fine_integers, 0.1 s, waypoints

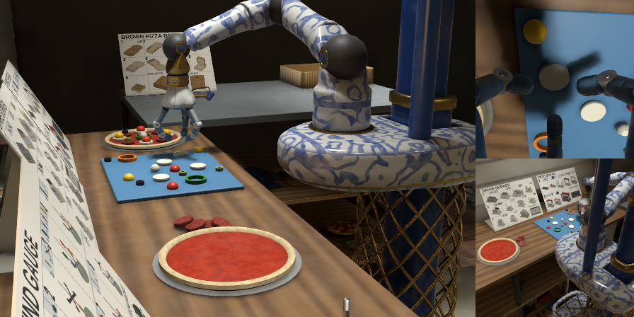R 395 -301 59, -1 0 -100, 46 89 -1, 50, tips 0 -33 134, 28 17 133, -28 16 134. Base. Camera 743 1281 459, -30 -91 -27, -95 31 -1
39523,-30096,5921,-7366,-30430,66,4952,0,-3298,13421,2798,1687,13324,-2832,1617,13352,0,0,0

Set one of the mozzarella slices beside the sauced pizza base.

39516,-30103,3477,-7374,-30432,80,4912,0,-3304,13421,2788,1673,13284,-2834,1613,13337,-9,-27,1
